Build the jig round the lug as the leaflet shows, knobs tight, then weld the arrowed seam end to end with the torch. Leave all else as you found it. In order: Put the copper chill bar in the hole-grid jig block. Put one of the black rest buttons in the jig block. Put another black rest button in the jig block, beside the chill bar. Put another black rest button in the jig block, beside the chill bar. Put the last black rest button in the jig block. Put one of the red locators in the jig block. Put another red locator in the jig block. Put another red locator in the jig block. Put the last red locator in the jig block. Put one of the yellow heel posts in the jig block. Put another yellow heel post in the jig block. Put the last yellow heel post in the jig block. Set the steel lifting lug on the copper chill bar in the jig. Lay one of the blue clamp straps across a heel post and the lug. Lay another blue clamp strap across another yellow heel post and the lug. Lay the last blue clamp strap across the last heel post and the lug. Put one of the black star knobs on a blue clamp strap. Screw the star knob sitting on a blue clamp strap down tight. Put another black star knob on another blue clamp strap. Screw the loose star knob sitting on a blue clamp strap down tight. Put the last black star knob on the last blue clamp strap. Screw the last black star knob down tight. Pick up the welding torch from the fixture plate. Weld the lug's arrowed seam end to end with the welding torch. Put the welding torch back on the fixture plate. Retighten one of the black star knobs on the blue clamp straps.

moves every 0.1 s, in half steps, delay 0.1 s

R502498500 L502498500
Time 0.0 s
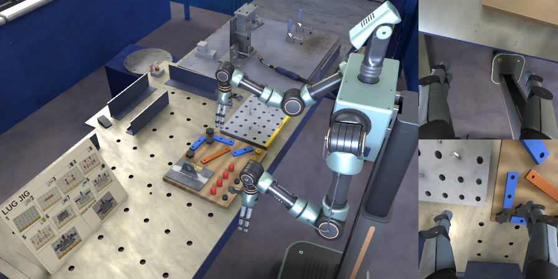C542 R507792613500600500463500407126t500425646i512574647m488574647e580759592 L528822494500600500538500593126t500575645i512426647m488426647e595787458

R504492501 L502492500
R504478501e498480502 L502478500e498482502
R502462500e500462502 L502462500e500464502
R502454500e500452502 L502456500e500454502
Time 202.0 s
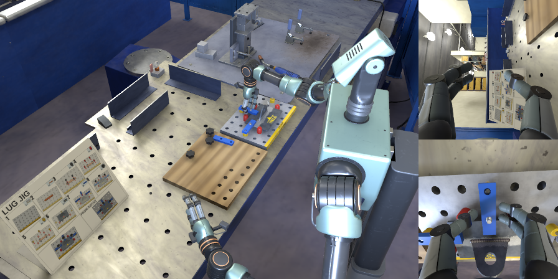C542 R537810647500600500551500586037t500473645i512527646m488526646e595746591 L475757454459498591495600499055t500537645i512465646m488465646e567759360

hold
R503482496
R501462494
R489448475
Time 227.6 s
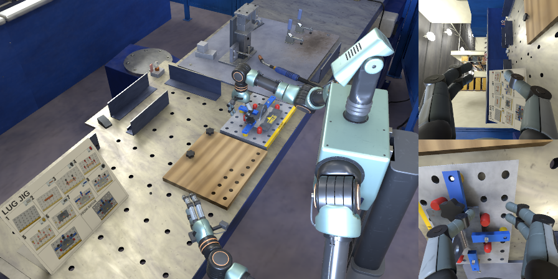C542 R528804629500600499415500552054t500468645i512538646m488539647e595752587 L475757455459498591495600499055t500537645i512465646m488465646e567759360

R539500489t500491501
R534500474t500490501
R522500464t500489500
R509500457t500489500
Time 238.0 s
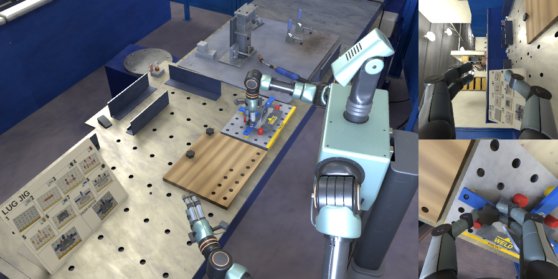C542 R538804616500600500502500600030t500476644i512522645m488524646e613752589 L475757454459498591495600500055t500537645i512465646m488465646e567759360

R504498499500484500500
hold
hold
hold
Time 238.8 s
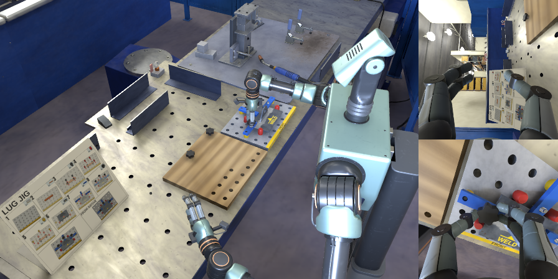C542 R538804616500600500506500600030t500476644i512522646m488524646e613752589 L475757454459498591495600499055t500537645i512465646m488465646e567759360

R502498498500538500500t500521493i500484495m500480494
R500498498500538502500t500523491i500482494m500478493
R498498500500540502500t500523491m500480493
R498498502500540500500m500482493
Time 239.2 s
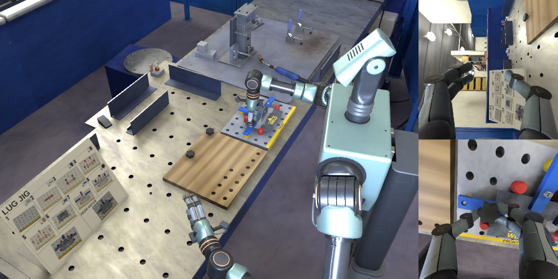C542 R539804615500600500531500595028t500476644i512522646m488521646e613752589 L475757454459498591495600500055t500537645i512465646m488465646e567759360

R496498501500540500500i500481493m500483494
R496498501500534502500
R495498503500524502500
R500500500500496500500
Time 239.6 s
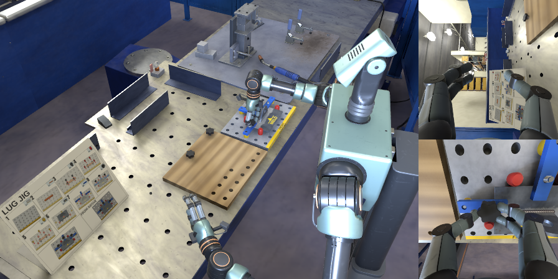C542 R539804615500600499549501587028t500476644i512522646m488520645e613751589 L475757454459498591495600500055t500537645i512465646m488465646e567759360

hold
hold
R498500500500506500500m500486495
hold
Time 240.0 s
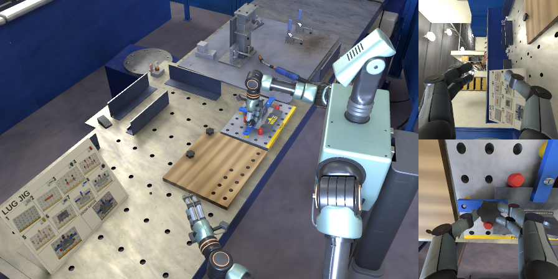C542 R539804615501600500544500590027t500476644i512523646m488519645e613752589 L475757454459498591495600500055t500537645i512465646m488465646e567759360

R502498500500500500500
hold
hold
hold
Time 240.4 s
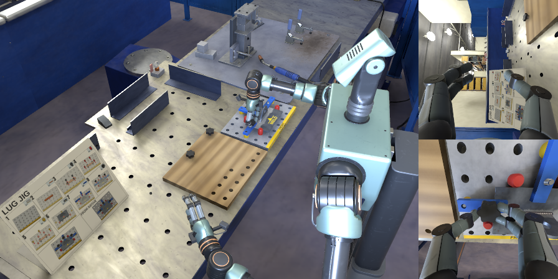C542 R539804615501600500543500590027t500476644i512523646m488519645e614751589 L475757454459498591495600500055t500537645i512465646m488465646e567759360

R502498498500500500500
hold
hold
hold
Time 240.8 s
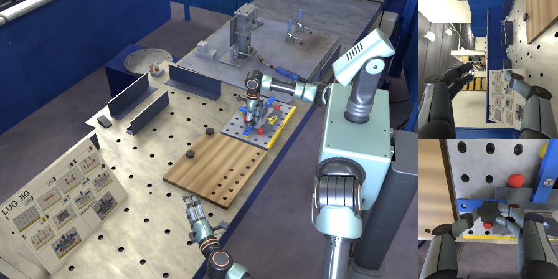C542 R539804615501600500542500591027t500477644i512523646m488519645e614751589 L475757454459498591495600500055t500537645i512465646m488465646e567759360

Rt500522492
R502498500500504500500t500511497i500490497m500493498
R500498500500508500500t500499500i500500501m500501500
R500498500500508500500t500498500i500502500m500502500
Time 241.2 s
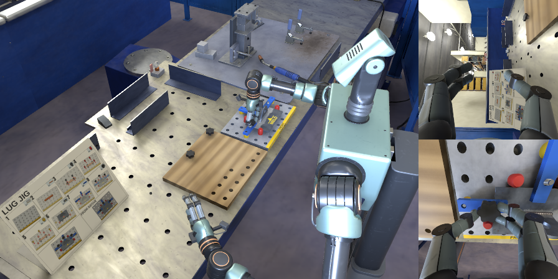C542 R539804615501600500544500590029t500475645i512523646m488520646e613751589 L475757454459498591495600500055t500537645i512465646m488465646e567759360

Rt500498500i500503500m500503500
Rt500497500i500503500m500503500
Rt500492500i500509500m500512500
R500498500t500490500
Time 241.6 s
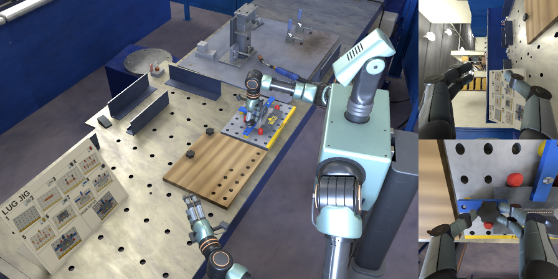C542 R539804615501600500545500589038t500471645i512527646m488524646e613752589 L475757454459498591495600499055t500537645i512465646m488465646e567759360

Rm500509500
Rt500497501m500504501
Rm500502501
hold
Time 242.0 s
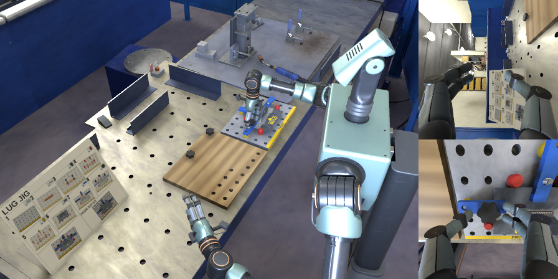C542 R539804615501600499545500589052t500464645i512534646m488534646e613752589 L475757454459498591495600500055t500537645i512465646m488465646e567759360

Rt500501500
hold
R502496498
R502486498
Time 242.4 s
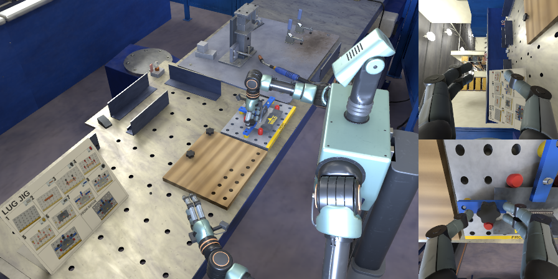C542 R539804615501600499545500589052t500465645i512534646m488534647e613752589 L475757454459498591495600499055t500537645i512465646m488465646e567759360

R502468498
R482460486500490502500
R455466471500474502500
R428480453500460500500
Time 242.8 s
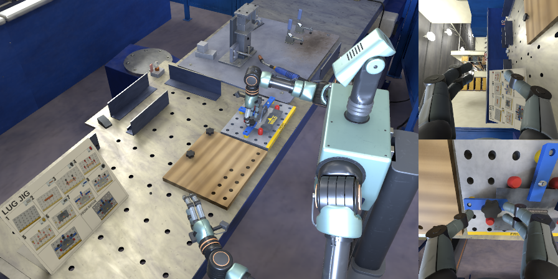C542 R535798613500600499538501593052t500465645i512534646m488534647e609752588 L475757454459498591495600499055t500537645i512465646m488465646e567759360

R408488441500450500500
R399494435502446500500
R399498435502444500500
R401498435502444500500
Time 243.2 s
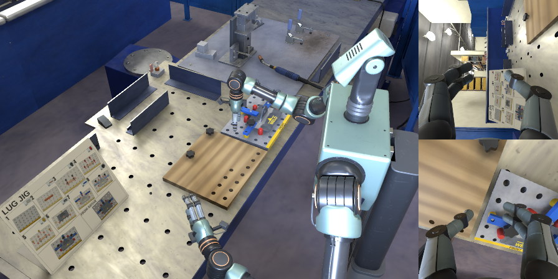C542 R514797601500600499501501600052t500465645i512534646m488534647e585761574 L474757454459498591495600500055t500537645i512465646m488465646e567759360

R401496435500444500500
R402496438502444500500
R400498437502444500500
R402500438502446502500
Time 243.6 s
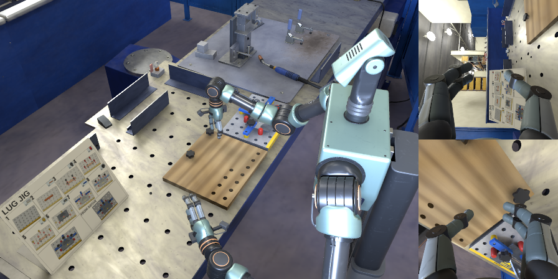C542 R492797588501600500462501592052t500465645i512534646m488534647e564758560 L475757454459498591495600500055t500537645i512465646m488465646e567759360

R400498437500444502500
R410506441500448502500
R418516449500454502500
R438530461502464502500
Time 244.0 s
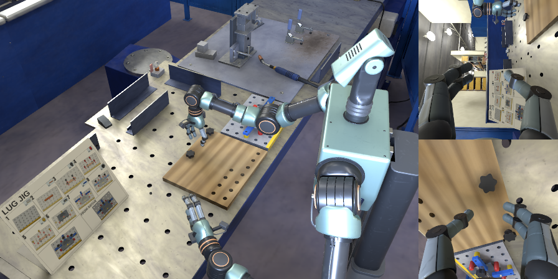C542 R472799576501600499430501572052t500465645i512534646m488534647e547746551 L475757454459498591495600500055t500537645i512465646m488465646e567759360

R464536476502478502500
R488536489500490502500
R500520500
hold
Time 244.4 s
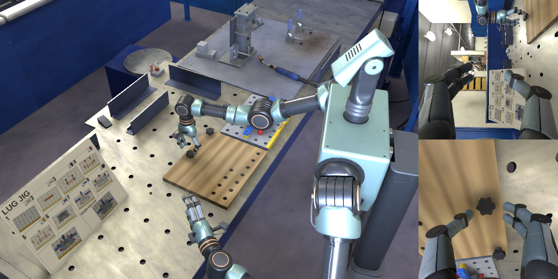C542 R467806572501600500423501564052t500465645i512534646m488534647e542739549 L475757454459498591495600500055t500537645i512465646m488465646e567759359

hold
hold
hold
hold
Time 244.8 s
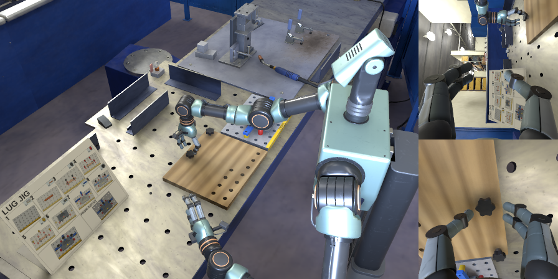C542 R467805573500600500423500564052t500465645i512534646m488534647e543740549 L475757454459498591495600500055t500537645i512465646m488465646e567759359

R504500503
R503502507
hold
hold
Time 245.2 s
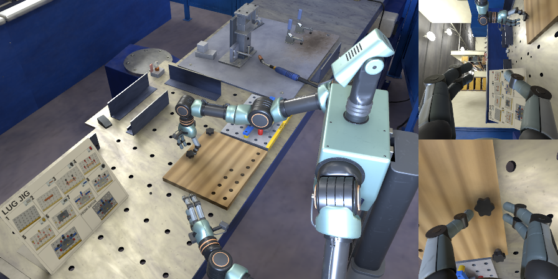C542 R466806574500600500423500564052t500465645i512534646m488534647e542739550 L475757454459498591495600500055t500537645i512465646m488465646e567759360

hold
R509502494500498500500
R515508489500496500500
R515514489502496500500
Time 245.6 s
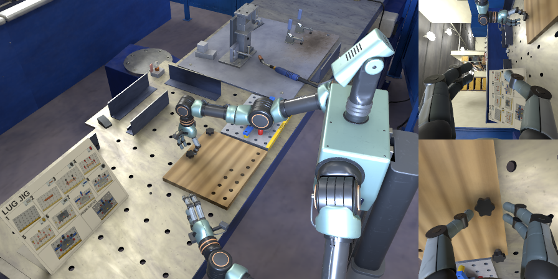C542 R467807572500600500422500563052t500465645i512534646m488534647e543741549 L475757454459498591495600500055t500537645i512465646m488465646e567759360

R510516492
R505518497500498500500
R504520499
hold
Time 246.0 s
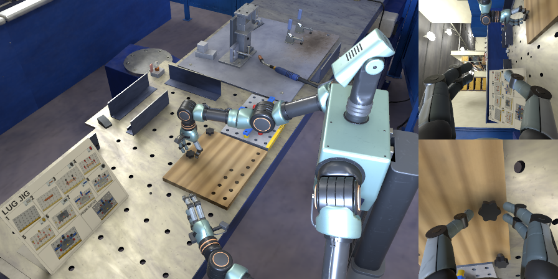C542 R468811571500600500421500562052t500465645i512534646m488534647e544742548 L475757454459498591495600500055t500537645i512465646m488465646e567759360

R504502501
hold
hold
Rt500504500i500496500m500496500
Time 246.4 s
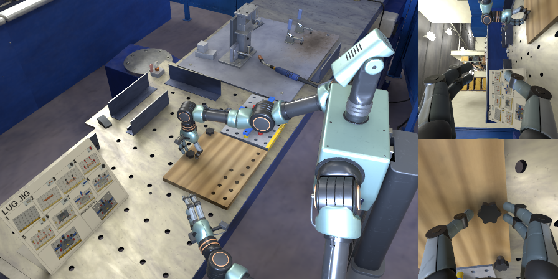C542 R468812571500600500421500562052t500465645i512534646m488534647e544742548 L475757454459498591495600500055t500537645i512465646m488465646e567759360

Rt500512500i500488500m500488500
Rt500512500m500488500
Rt500502500i500499500m500498500
Rt500510497i500493498m500493498
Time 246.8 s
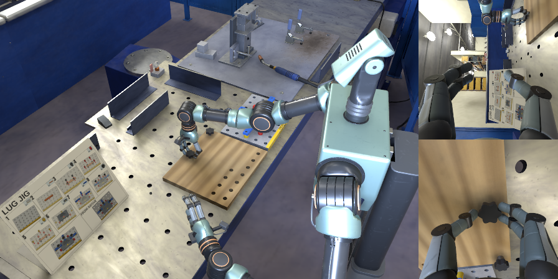C542 R468812571500600500421500562034t500474646i512526647m488525647e544742548 L475757454459498591495600500055t500537645i512465646m488465646e567759360

Rt500519493i500486496m500486496
R504494501t500527489i500478493m500479493
R506476501
R511454506500496500500t500522491i500481494m500482494
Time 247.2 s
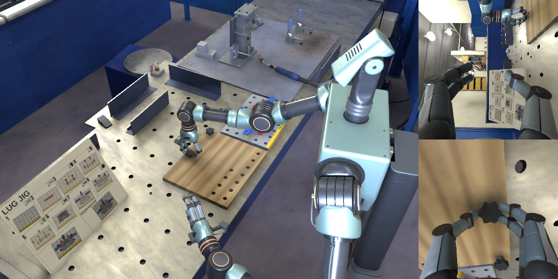C542 R468810572500600500421500562030t500477644i512524646m488523646e544743548 L475757454459498591495600500055t500537645i512465646m488465646e567759360

R529434526500480500500t500517494i500485496m500487496
R552426547500464500500
R574440568500448500500t500519493i500483495m500485495
R587460583500438498500t500521492i500481494m500483494
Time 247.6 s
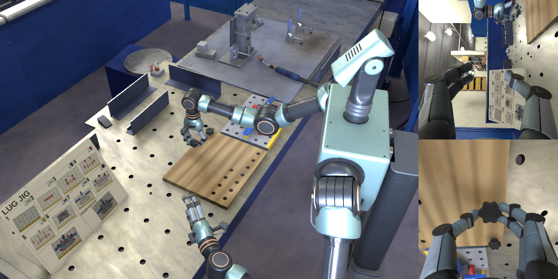C542 R477797580499600501409499542030t500477645i512524646m488523646e552750553 L475757454459498591495600500055t500537645i512465646m488465646e567759359

R592482590498434498500t500524490i500480493m500481493
R593494588498434498500m500482494
R593498588500432498500t500523491
R595498588500432500500
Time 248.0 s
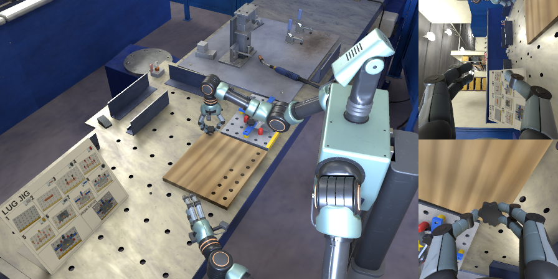C542 R497795598500600500400500495029t500477644i512524646m488522646e567756567 L475757454459498591495600499055t500537645i512465646m488465646e567759360

R593498586500432500500
R593498586500434500500
R593498588500432498500
R593498588500432498500
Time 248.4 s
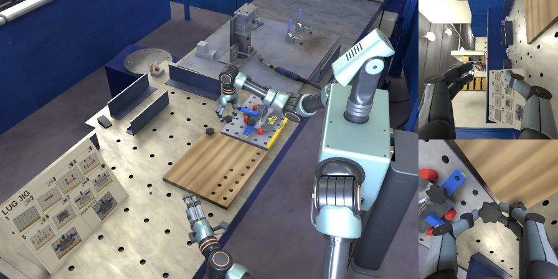C542 R516794616500600500415500448029t500477644i512524646m488522646e586755581 L475757454459498591495600500055t500537645i512465646m488465646e567759360

R591498586498434500500
R595498588498432500500
R591498584500434500500
R595496586502432500500
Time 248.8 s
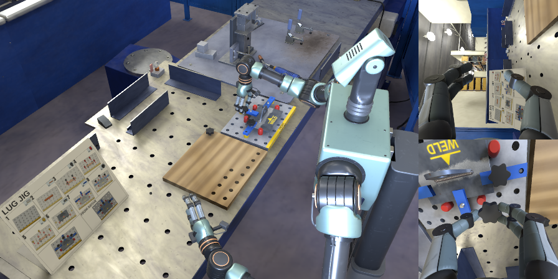C542 R535795634500600500449500414029t500477644i512524646m488522646e603746593 L475757454459498591495600499055t500537645i512465646m488465646e567759360

R593498586500432500500
R591500584500432500500
R588506581502434500500
R583514576502438500500
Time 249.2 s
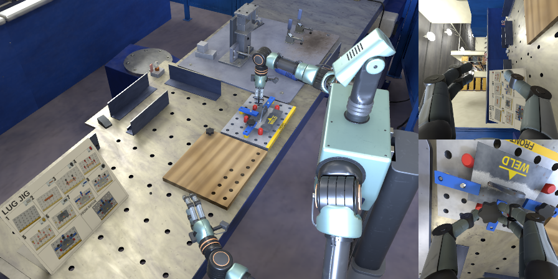C542 R554795652500600500495500400029t500477644i512524646m488522646e615735600 L475757454459498591495600499055t500537645i512465646m488465646e567759360

R560522555500456498500
R535526529500474498500
R514518511502488500500
R506506501502496500500t500516494i500485495m500487496
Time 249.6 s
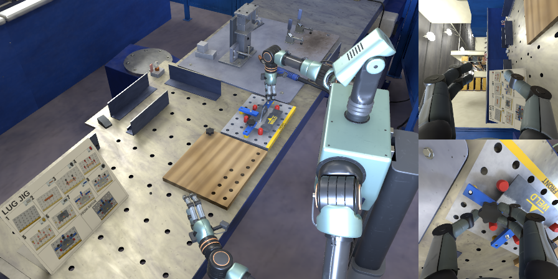C542 R563800660500600500517500402029t500477644i512524646m488522646e615734600 L475757454459498591495600499055t500537645i512465646m488465646e567759360

Rt500515495i500486496m500488497
hold
hold
hold
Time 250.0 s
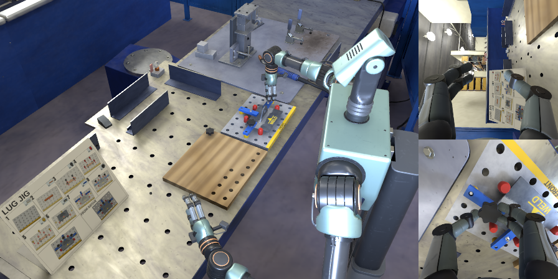C542 R564800660500600500518500402030t500476645i512524646m488523646e615734600 L475757454459498591495600499055t500537645i512465646m488465646e567759360

R499496496
hold
hold
hold
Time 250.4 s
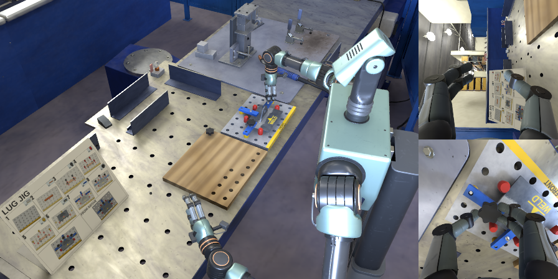C542 R563800660500600500517500402030t500476645i512524646m488523646e615734600 L475757454459498591495600499055t500537645i512465646m488465646e567759360

hold
hold
hold
R501498496
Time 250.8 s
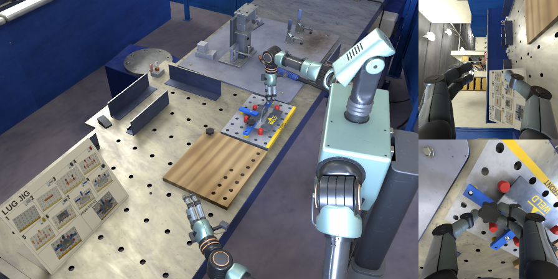C542 R563800660500600500517500402030t500476645i512524646m488523646e615734600 L475757454459498591495600499055t500537645i512465646m488465646e567759360

R497498495498500500500
R497500495
R499504496498500500500
R500506498
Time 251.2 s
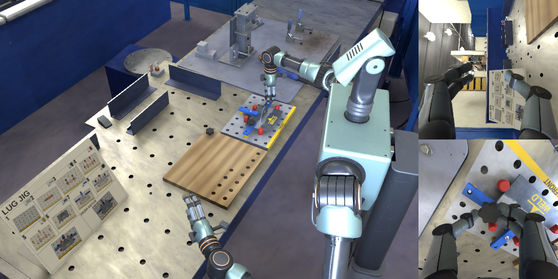C542 R562801660501600499517499402030t500476645i512524646m488523646e614735600 L475757454459498591495600499055t500537645i512465646m488465646e567759360

R502506498
R502506498
R503506496
R501504496
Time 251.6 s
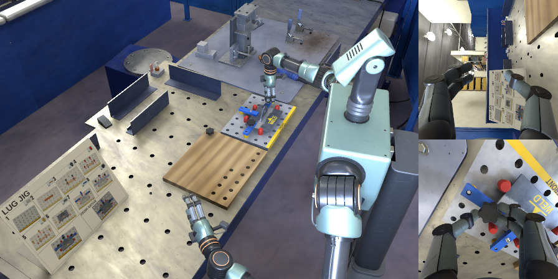C542 R562803660501600499517499402030t500476645i512524646m488523646e613736599 L475757454459498591495600499055t500537645i512465646m488465646e567759360

hold
Rt500518493i500484495m500486495
R500498498t500521493i500482495m500485495
hold
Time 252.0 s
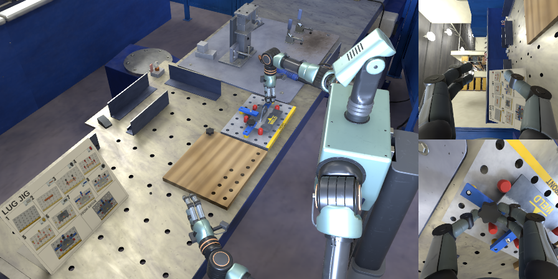C542 R562803660501600499518499402030t500476645i512524646m488522646e612736599 L475757454459498591495600499055t500537645i512465646m488465646e567759360

hold
Rt500520492i500482494
hold
hold
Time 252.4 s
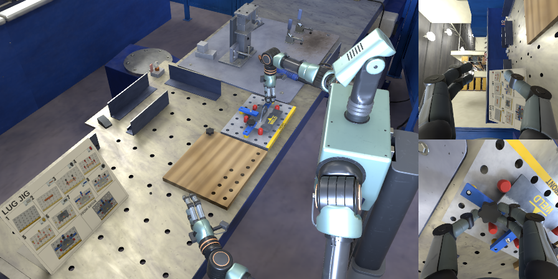C542 R562803660501600499518499402030t500476645i512524646m488522646e612736599 L475757454459498591495600500055t500537645i512465646m488465646e567759360

R500500498500518500500t500514495i500487496m500490497
R502500498500542500500t500516495i500486496m500489497
R502500498500576500500t500518494i500485495m500487496
R502500498500600500500t500520492i500483494m500486495
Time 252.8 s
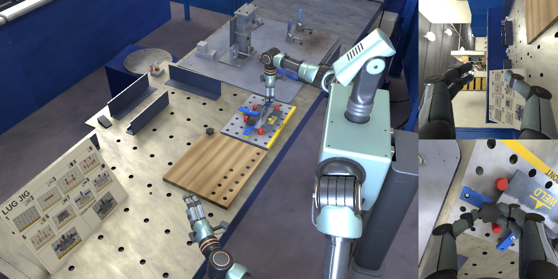C542 R563803660501600499489499401030t500476645i512524646m488522646e612736599 L475757454459498591495600499055t500537645i512465646m488465646e567759360

R504500499500614498500
R504500499500618498500
R504500499500620498500
R504500499502616500500
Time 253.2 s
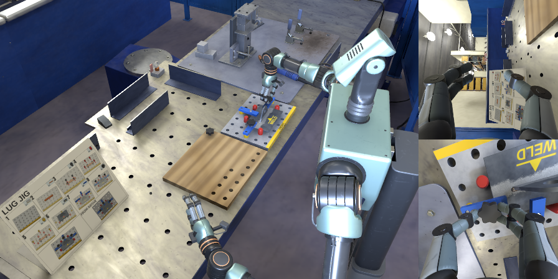C542 R563803660501600498419500441030t500476645i512524646m488522646e613736599 L475757454459498591495600499055t500537645i512465646m488465646e567759360

R505500497502618500500t500521492m500485495
R505500497500616498500
R503500496500616498500t500519493i500484495m500487496
R503500496500608500500t500517494i500486496m500489497
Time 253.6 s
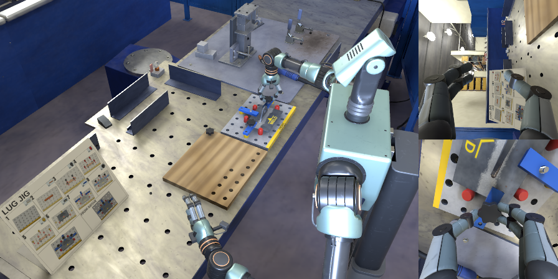C542 R564803659501600499402501520030t500476645i512523646m488522646e614735599 L475757454459498591495600500055t500537645i512465646m488465646e567759360

R503500496500572500500t500518494i500485496m500488497
Rt500521492i500483495m500486496
Rt500522491i500482494m500485495
R502500498500500500500t500522492
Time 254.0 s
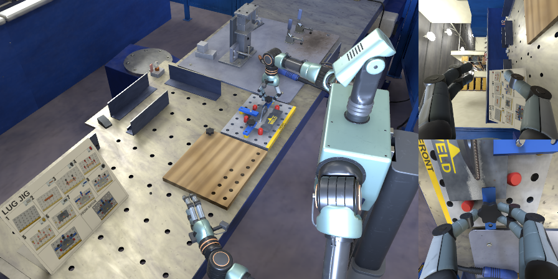C542 R564803659500600499413501550030t500476645i512524646m488522646e615735600 L475757454459498591495600500055t500537645i512465646m488465646e567759360

Ri500483494
hold
Rt500516495i500487497m500489497
Rt500506498i500495499m500496499
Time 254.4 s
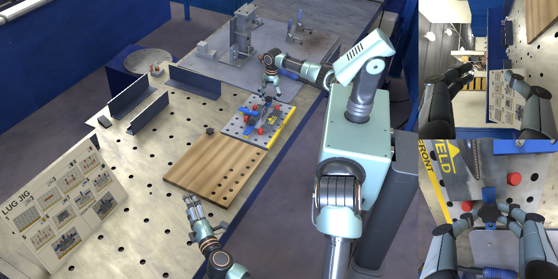C542 R564803659500600499413501550030t500476645i512524646m488522646e615735600 L475757454459498591495600500055t500537645i512465646m488465646e567759360

Rt500499500i500501500m500501500
Rt500498500i500502500m500502500
Rt500497500i500503500m500503500
Rt500496500i500504500m500504500
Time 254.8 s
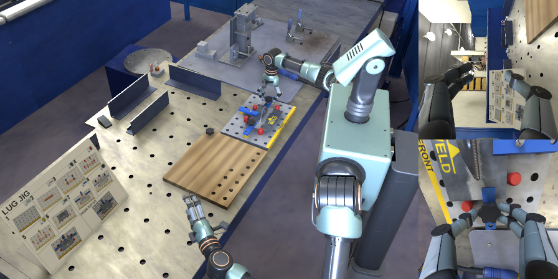C542 R564803659500600499413501550035t500473645i512526646m488524646e615735600 L475757454459498591495600499055t500537645i512465646m488465646e567759360

Rt500487500i500513500m500515500
hold
hold
Rm500505500
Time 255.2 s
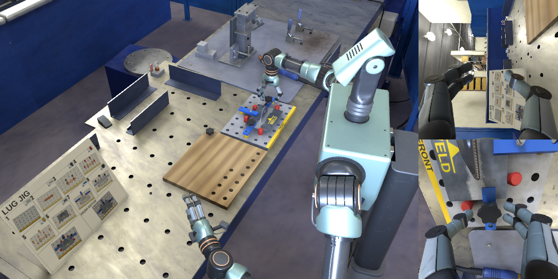C542 R564803659500600499413501550059t500462645i512537646m488537646e615735600 L475757454459498591495600499055t500537645i512465646m488465646e567759360

hold
hold
R498498498
R483498495506500501500
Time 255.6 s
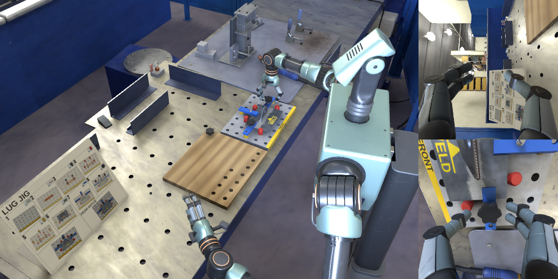C542 R564803659500600499413501550061t500460645i512539646m488539646e614735599 L475757454459498591495600499055t500537645i512465646m488465646e567759360

R467498491511500504500
R459500492509500504500
R458498496
R459498502502500500500
